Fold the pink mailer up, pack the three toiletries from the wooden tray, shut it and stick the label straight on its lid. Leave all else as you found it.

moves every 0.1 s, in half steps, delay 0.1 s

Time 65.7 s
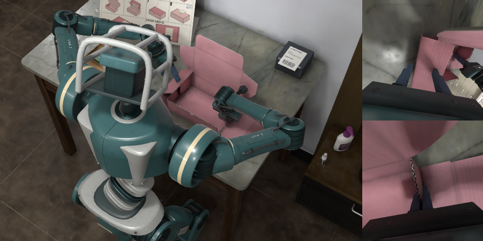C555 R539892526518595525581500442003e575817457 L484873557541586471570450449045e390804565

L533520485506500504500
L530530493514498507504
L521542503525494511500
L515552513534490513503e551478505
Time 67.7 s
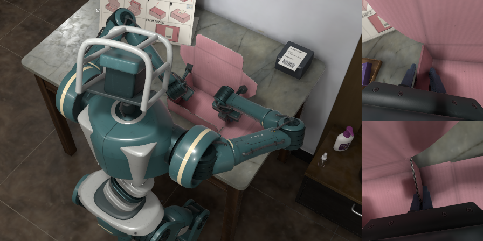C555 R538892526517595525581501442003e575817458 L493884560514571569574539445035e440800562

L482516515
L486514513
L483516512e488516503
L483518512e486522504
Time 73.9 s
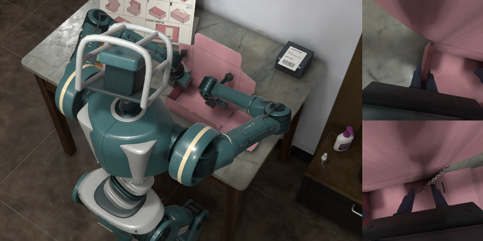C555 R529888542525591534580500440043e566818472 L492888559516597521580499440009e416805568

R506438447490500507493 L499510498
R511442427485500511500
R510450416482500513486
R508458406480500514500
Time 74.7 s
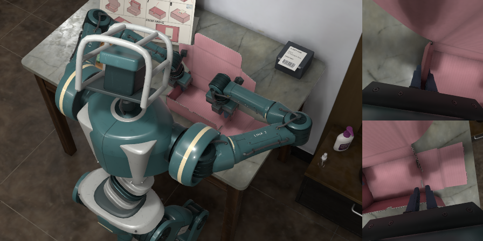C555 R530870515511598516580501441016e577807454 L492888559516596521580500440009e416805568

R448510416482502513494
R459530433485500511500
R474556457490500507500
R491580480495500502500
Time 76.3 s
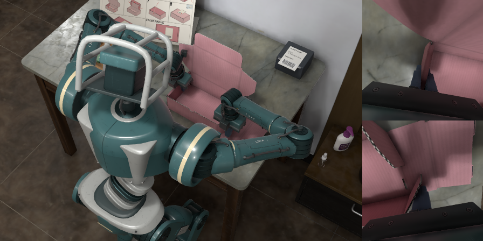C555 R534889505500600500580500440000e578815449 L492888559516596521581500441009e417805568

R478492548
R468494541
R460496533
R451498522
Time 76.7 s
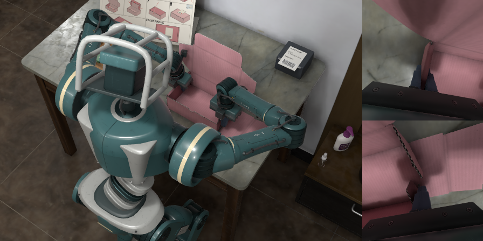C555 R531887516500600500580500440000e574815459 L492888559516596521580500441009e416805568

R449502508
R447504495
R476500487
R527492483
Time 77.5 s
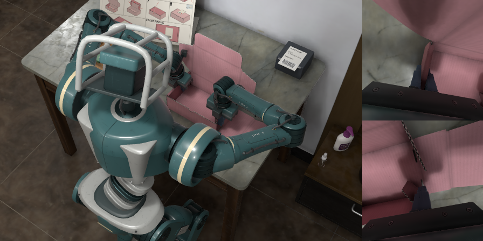C555 R527884515499600501580501440000e576814456 L492888559516596521580500440009e416805568

R595480457507500510500
R597490453507500510500
R597498453507500510500
R597500453507500510500e501488411
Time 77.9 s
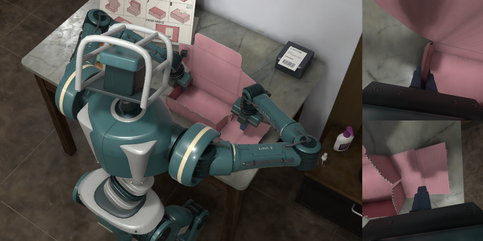C555 R550879505492599506580511441000e582810433 L492888559516596521580500440009e416805568

R586508461506500508500e498488433
R562524472505500506500
R535540484502500505500
R513550494
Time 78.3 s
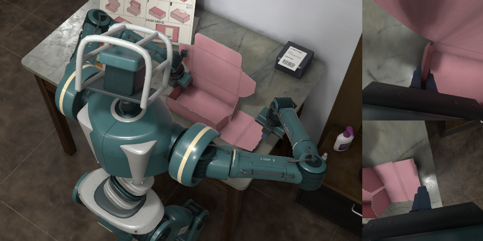C555 R568881496485598511579519442000e582809418 L492888559516596521580500440009e416805568

R499546503501500502500
R497530503
R498514501
hold
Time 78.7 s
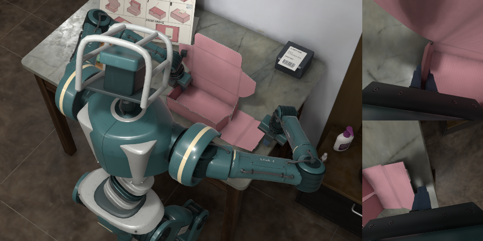C555 R569890496483598512579521442000e581812419 L492888559516596521580500440009e416805568

R500502500
hold
hold
R501500502
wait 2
R498500501
hold
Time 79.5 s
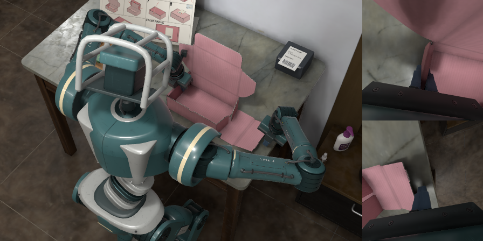C555 R569891496483598512579521442000e581812419 L492888559516596521580500440009e416805568

hold
hold
R489498514e502512508
R476492529503500501500
R469480529505500506500
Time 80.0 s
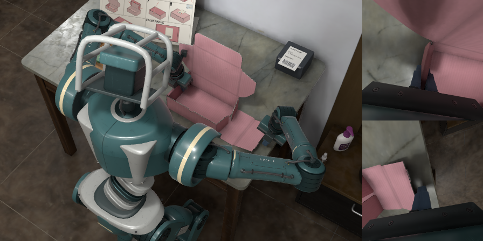C555 R568890497483598512579521442000e582813419 L492888559516596521580500440009e416806568

R470468527508500512500
R464466527511498515500
R461470531514500516510
R462474528513500518508
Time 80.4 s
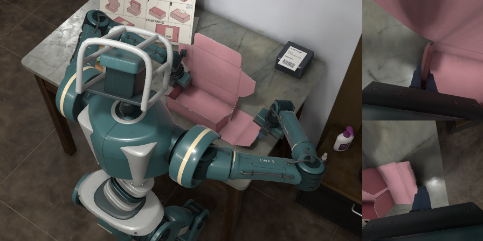C555 R563884502477596517577529443000e582813420 L491888560516596521580500441009e416806568

R468472526513500518518
R471474524512500517500
R473478523510500513528
R474480521509502509500
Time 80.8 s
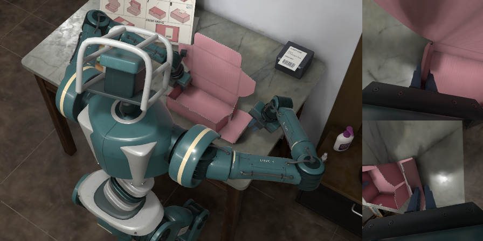C555 R555878507465590525573543447017e582813420 L491888560516596521580500441009e416806568

R476482520506502508524
R472484521
R468486526502500504516
R464488527
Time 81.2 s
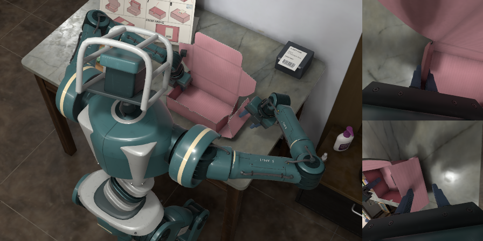C555 R551874511461587529570549448048e582814422 L491888560516596521581500441009e416806568

R463492530
R461498531e501498535
R461504531500500500483e499500540
R463510530e498504538
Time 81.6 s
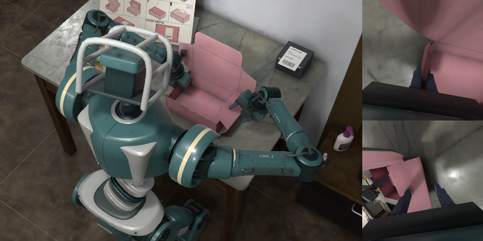C555 R541871517460587530570550448060e582814429 L492888560516596521581500441009e416806568

R466514527499500498480
R474512525500500496500
R480516523499502489500
R493526519498504477504
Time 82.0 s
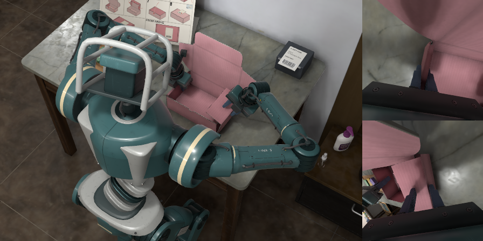C555 R534872523461587530570549448034e581814437 L492888560516596521581500441009e416806568

R503534516498508466500
R509536516498508461500
R510520513500506461500
R510516508500506461500
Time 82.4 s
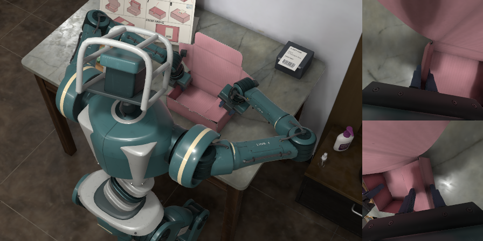C555 R533877527482594530577532445038e579813446 L492888560516596521581500441009e416806568

R510514507499506459495
R510512507499504459500
R510512508500502461497
R513512505502500462500
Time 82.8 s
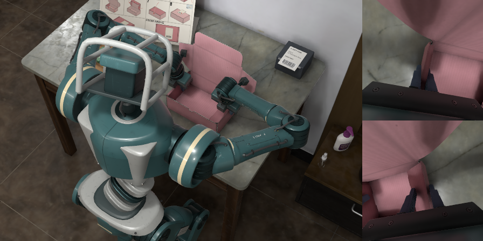C555 R534880528511595529581508441033e576812456 L492888560516596522581500441009e416806568

R515512504501498460500
R516512501500498461500
R516510501500496461500
R519510498500496461500
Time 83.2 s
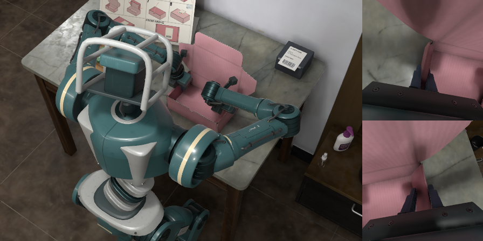C555 R536881529535589531581489442031e571812466 L492888559516596522581500441009e416806568

R521512497498496461503
R523514494497496464500
R523512492497496469500
R522512490495498480500
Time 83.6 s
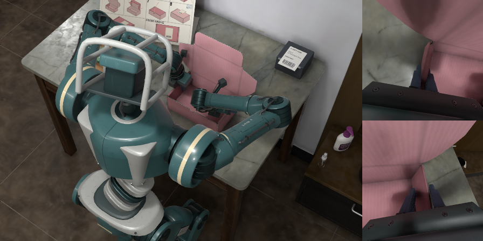C555 R538882529558574534576465445035e566812474 L492888559516596521581499441009e416806568

R519514489497502493505 L496510500
R519518489
R517518488
R517520488495502498500
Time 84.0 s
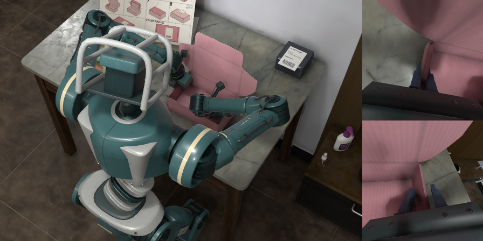C555 R540883528564569535574459446041e565813475 L492888559516596521581499441009e416806568

R515520489
R515522489
R515524489
R515532489
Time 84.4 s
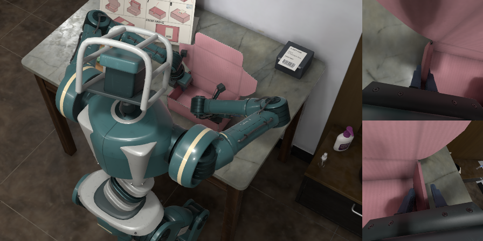C555 R541885527563569535574459446041e565814475 L492888559517596521581499441009e416806568

R515540489
R515538489
hold
hold
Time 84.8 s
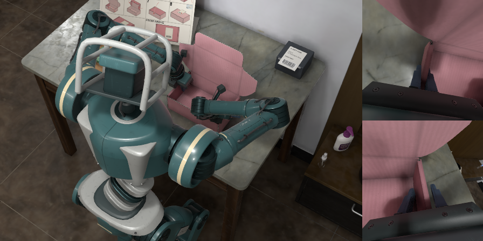C555 R541887527563570534574460446041e565815475 L492888559517596521581499441009e416806568

R516526491497502497497
R507510497498504501500
R499494503499506507496
R494488505499506516500
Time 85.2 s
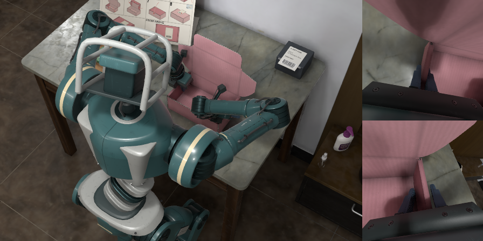C555 R541887527561572533575461447039e565815474 L492888559516596521581499441009e416806568

R493488503496506526497
R491496500494506531500
R491502500494506536497
R492506497493506538500
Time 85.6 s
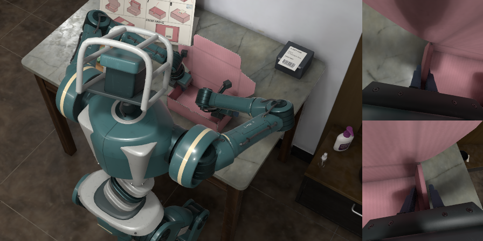C555 R540885528551581529578471444033e568813470 L492888559516596521580500440009e416806568

R494508496493504538496
R492506497494504536500
R493504499496504530500
R496504500497504521500
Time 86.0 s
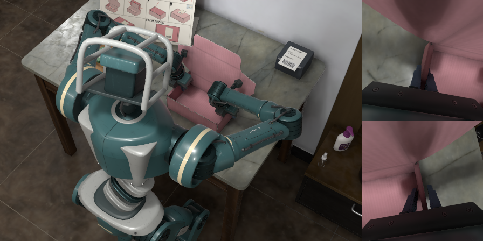C555 R538886527525594523581493442026e573813462 L492888559516596521580500440009e416806568

R499504498497502512500
R500502500
hold
hold
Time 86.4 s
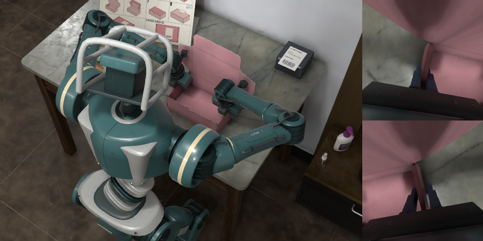C555 R537887527515597521581500441026e575813459 L492888559516596521580500440009e416806568

hold
hold
hold
R499502498
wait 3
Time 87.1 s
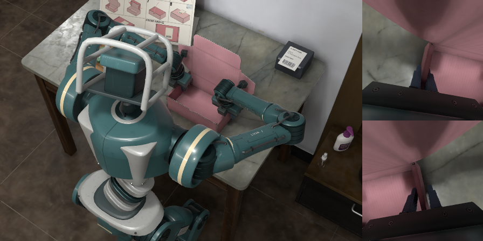C555 R537887527515597521581500441026e575813459 L492888559516596521580500440009e416806568

R498462495500500500504 L497510499499500503510
R495422489500502500508 L497508499499500503517
R500400485499506503500 L499492498
R505396482499510507500 L497472497500500500508
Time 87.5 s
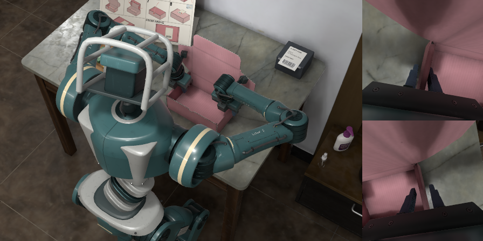C555 R536876525515597521580500440034e576810458 L491889559515597521580500440026e416807568

R516398482498518514500 L494442496
R524398480496526520500e512452459 L487418495498500501505
R529400478496530520500 L472418506496500502500
R528402479497530521503 L456432518495500502505
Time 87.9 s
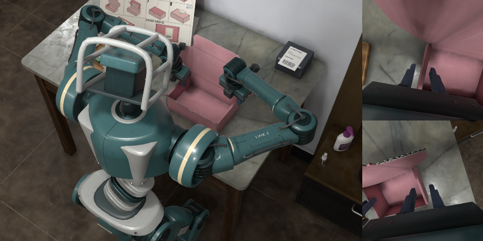C555 R540853521507598518570508429034e579799450 L489875559515597520580500440036e413801568

R525412482497530521500 L435452532495500504500e429470493
R525422487497530521504 L423466544494500505504
R521440493497530521500 L419474548492502506500
R520452500495530522500 L417476549492502506505
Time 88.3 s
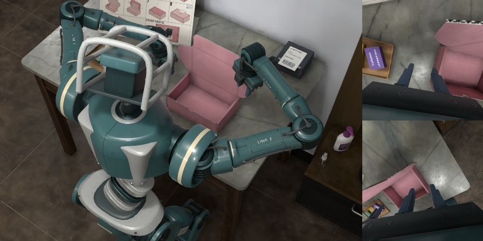C555 R545837517496599515553515416038e580793442 L477866565513598517580500440045e397794566

R517466503495532522500 L415480550492500506500
R514472507497532523500 L415488550492500506504
R512476508497532521500 L415498550493500508500e440502475
R512476508497532521503 L417508549493500508505
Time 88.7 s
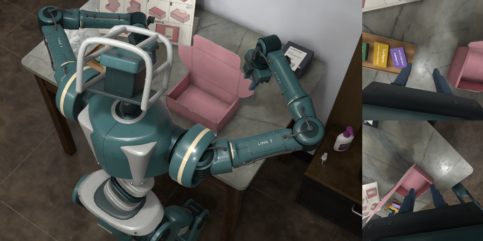C555 R549827517481597515526520405038e581792440 L456862577509599510580499439054e379796561

R512476508497530521500 L419520548492500506500
R512476508497530523500e501494488 L417528549494500505504
R512478508497532523500 L417532549494500505500
R513480509497532521500 L419534548494500505504
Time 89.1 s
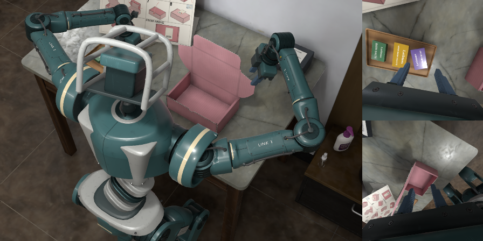C555 R551822519470594518503519402041e581792438 L440865587505600506580500439063e369798556

R510488513497532521500 L419536548493500508500
R506500517497530523500 L424532546494500507500
R504516523497530523500 L452520529497500503500
R500530529497532521503 L483506510
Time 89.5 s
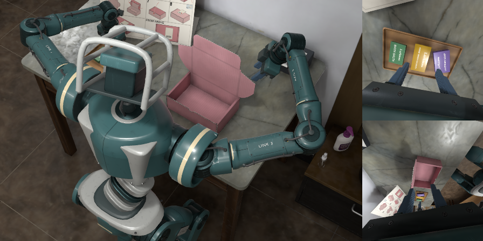C555 R554820522458587525474514405041e581793437 L421873598500600500579500439067e364801553

R498544534497532521500
R494554536497530521500
R493554534498528521500
R494546531499526518500
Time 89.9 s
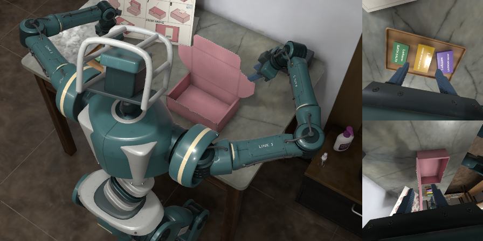C555 R553830530451581532451505413044e582798438 L421874599500600500579500439067e363801552

R497532521499518512500
R497518512501510506500
hold
hold
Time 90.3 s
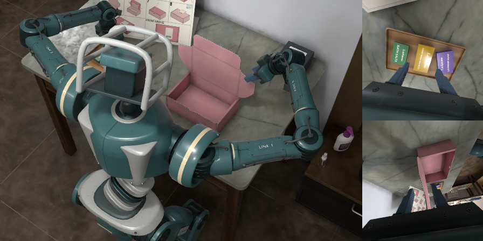C555 R552836534448577538441500420044e582803438 L421874599500600500579500439067e363801552

hold
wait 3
R500498500
hold
hold
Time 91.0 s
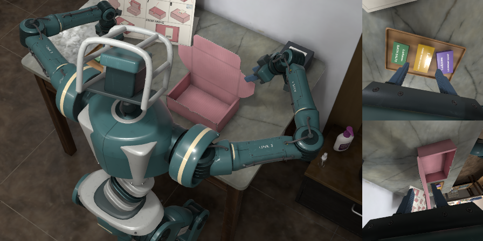C555 R552836534448577538441501419044e582803438 L421873599500600500579500439067e363801552

hold
L498532496
L497562493500502500500
L495570494
L496562495e510508508
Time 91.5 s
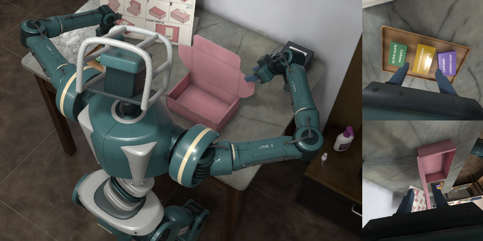C555 R552836534448577538441501419044e582803438 L420880598500600500579500439067e364803553

L498552496500500500500
L499540498
R500502500498500501500 L499524498
hold
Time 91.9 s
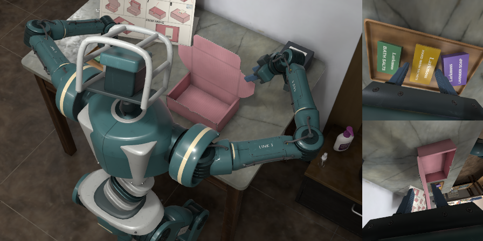C555 R552836534448577539441501419044e582802438 L420892597500600500579500438067e366805555

L500500500
L500500500500500500489
hold
hold
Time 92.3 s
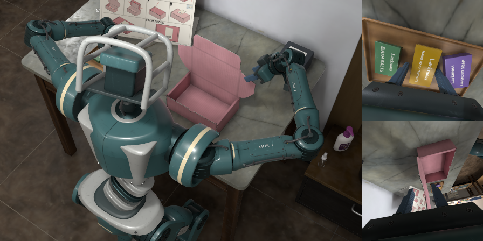C555 R552836534448577538441500419044e582802438 L420893597500600500579500438064e366805555

hold
L500500500500500500490
hold
hold
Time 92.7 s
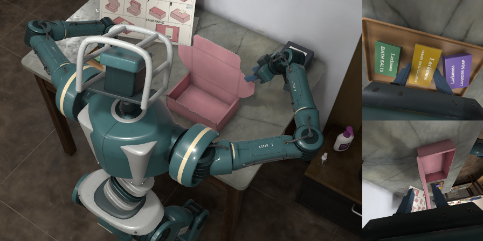C555 R552836534448577538441500419044e582802438 L420893597500600500579500438055e366805555

hold
hold
hold
L500498500
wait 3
L500456500
L501416497
L510406493
